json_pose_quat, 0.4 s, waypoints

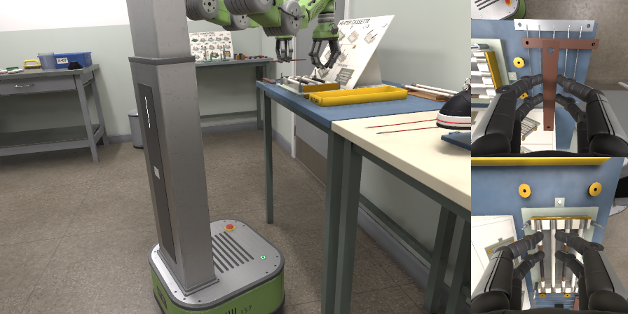R 506 -51 924, 0 -1 -100, -94 35 0, 17, tips 18 -16 146, 18 16 146, -18 17 146, -18 -17 147. L 594 301 926, 1 0 -100, 36 93 0, 16, tips 18 16 146, 18 -16 146, -18 -16 146, -18 16 146. Base. Camera -446 -997 1055, 46 81 -35, 86 -51 -6
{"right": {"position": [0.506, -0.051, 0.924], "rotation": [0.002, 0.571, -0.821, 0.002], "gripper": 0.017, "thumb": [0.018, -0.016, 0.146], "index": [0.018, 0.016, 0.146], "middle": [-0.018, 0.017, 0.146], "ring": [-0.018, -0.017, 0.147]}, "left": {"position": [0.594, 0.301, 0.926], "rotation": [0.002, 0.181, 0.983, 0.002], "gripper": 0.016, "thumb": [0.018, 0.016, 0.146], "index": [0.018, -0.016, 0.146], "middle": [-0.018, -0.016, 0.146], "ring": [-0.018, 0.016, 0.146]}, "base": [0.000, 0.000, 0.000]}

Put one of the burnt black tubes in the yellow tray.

{"right": {"position": [0.500, 0.048, 0.905], "rotation": [0.001, 0.567, -0.824, -0.002], "index": [0.018, 0.017, 0.146], "ring": [-0.018, -0.017, 0.146]}, "left": {"position": [0.594, 0.301, 0.925], "gripper": 0.001, "thumb": [0.018, -0.001, 0.139], "index": [0.018, 0.008, 0.135], "middle": [-0.018, 0.009, 0.135], "ring": [-0.018, -0.009, 0.135]}, "base": [0.000, 0.000, -0.001]}
